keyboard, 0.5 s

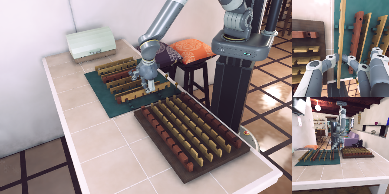R -38 686 1045, -10 98 18, -43 -21 88, 2, tips 0 -14 175, 30 103 173, 0 11 177, -30 104 172. Base. Camera 794, -4 58 81, 100 6 0

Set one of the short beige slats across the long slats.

> d58 r16 s85 k1 l1 x2 ring 0 -4 2
